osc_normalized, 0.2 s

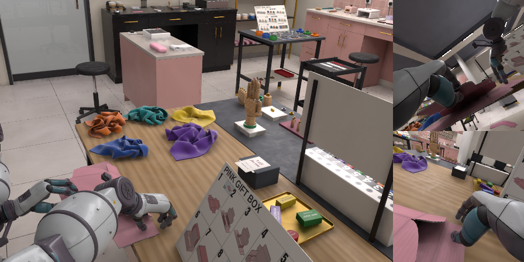R 530 -207 25, 7 28 -96, 100 -3 6, 37, tips 23 28 153, 30 86 154, 6 86 154. L 322 -38 66, 89 5 -45, -45 -2 -89, 0, tips 23 -50 151, 30 -68 153, 6 -69 152. Base. Camera 223 -1066 794, 42 80 -44, 89 -45 3

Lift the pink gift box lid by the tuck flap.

[0.000, 0.000, 0.000, 0.000, 0.000, 0.000, 0.37, 0.000, 0.006, -0.001, 0.000, 0.000, 0.000, 0.000, 0.000, 0.000, 0.005, 0.001, 0.016, 0.000, 0.000, 0.000, 1.00, 0.000, 0.000, 0.000, 0.000, 0.000, 0.000, 0.000, 0.000, 0.000, 0.000, 0.000, 0.000]
